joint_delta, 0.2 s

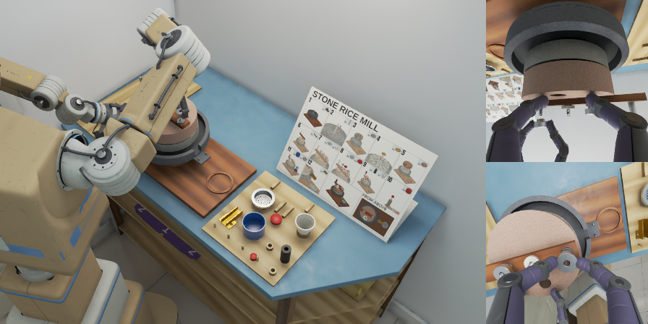R joints 108 18 -123 73 -69 22 -76, 480 -256 242, 1 -2 -100, -77 -64 0, 22, tips 0 -20 145, 0 19 146. L joints 84 -6 -118 83 -15 -36 25, 461 -146 200, 55 -60 -58, 73 68 0, 50, tips 0 34 146, 0 -33 146. Torso joints 591. Base. Camera -493 -644 1229, 63 13 -77, 20 -98 0

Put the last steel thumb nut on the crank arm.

R500502501505501495504485t500515494i500478491 L500500500499500500500499t500500500i500500501 B500500500
